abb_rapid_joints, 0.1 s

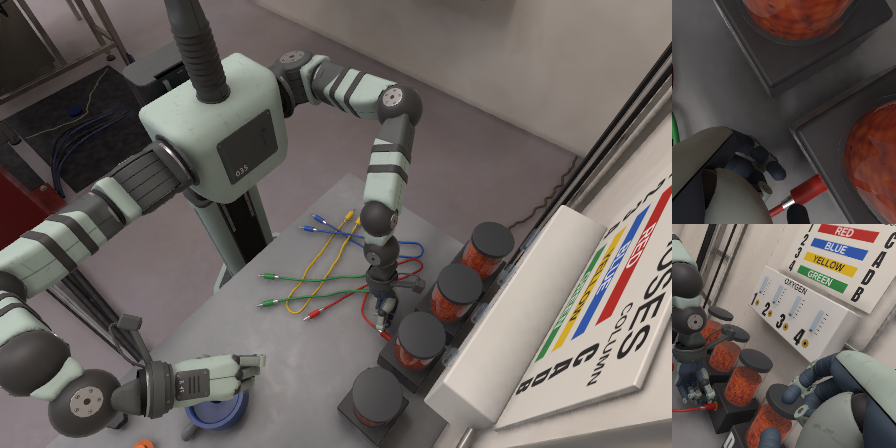R joints 136 79 67 96 52 -45 -78, 469 -303 285, -2 52 -85, 76 57 33, 14, tips 14 21 90, 15 58 91, 6 37 62, -9 34 56. L joints 104 5 63 82 48 -4 100, 564 -63 46, 39 -74 -55, 5 -58 82, 14, tips 14 -21 90, 14 -58 91, 6 -37 60, -8 -34 54. Torso joints 730. Base. Camera 675 -316 861, -38 40 -83, 75 66 -3
T_ROB_R: MoveAbsJ [135.6,78.5,66.8,95.7,52.2,-45.1,-78.3], vmax, fine, tool0;
T_ROB_R: g_MoveTo 13.8;
T_ROB_R: Set_thumb [14.0,21.1,90.4];
T_ROB_R: Set_index [14.6,58.1,91.4];
T_ROB_R: Set_middle [5.5,36.9,62.4];
T_ROB_R: Set_ring [-8.5,33.9,55.6];
T_ROB_L: MoveAbsJ [104.5,4.5,62.6,81.6,48.3,-3.9,99.6], vmax, fine, tool0;
T_ROB_L: g_MoveTo 14.5;
T_ROB_L: Set_thumb [14.0,-20.8,90.1];
T_ROB_L: Set_index [14.3,-58.4,91.4];
T_ROB_L: Set_middle [5.6,-37.3,59.5];
T_ROB_L: Set_ring [-8.3,-33.7,53.8];
Set_torso [729.5];
Set_base [0.0,0.0,0.0];

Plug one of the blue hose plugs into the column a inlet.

T_ROB_R: MoveAbsJ [135.6,78.6,66.8,95.7,52.2,-45.0,-78.3], vmax, fine, tool0;
T_ROB_R: g_MoveTo 13.7;
T_ROB_R: Set_thumb [14.6,21.3,90.4];
T_ROB_R: Set_index [14.2,58.5,91.4];
T_ROB_R: Set_middle [5.7,36.9,62.6];
T_ROB_R: Set_ring [-8.5,33.9,56.1];
T_ROB_L: MoveAbsJ [106.4,7.8,63.9,86.6,49.9,-3.2,100.5], vmax, fine, tool0;
T_ROB_L: g_MoveTo 13.8;
T_ROB_L: Set_thumb [14.2,-20.5,90.3];
T_ROB_L: Set_index [14.1,-58.6,90.9];
T_ROB_L: Set_middle [5.6,-36.5,61.9];
T_ROB_L: Set_ring [-8.3,-33.7,55.2];
Set_base [0.2,0.0,0.0];
